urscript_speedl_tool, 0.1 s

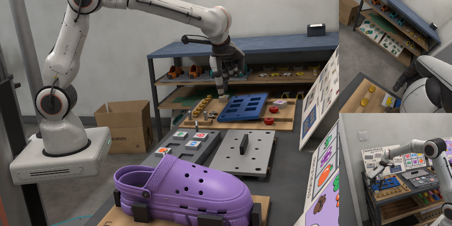R 159 366 1327, -1 100 0, 35 0 94, 24, tips 21 35 176, 22 98 178, 9 62 105, -14 57 93, -31 56 84. Base. Camera 1224, -4 31 95, 99 11 0

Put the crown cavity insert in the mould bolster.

speedl(in_tool([-0.002, 0.000, 0.061, 0.00, 0.00, 0.00]), a=5)
rq_move(210)
set_thumb([0.000, 0.000, 0.000])
set_index([0.000, 0.000, 0.000])
set_middle([0.000, 0.000, 0.000])
set_ring([0.000, 0.000, 0.000])
set_little([0.000, 0.000, 0.000])
set_base([0.000, 0.000, 0.00])
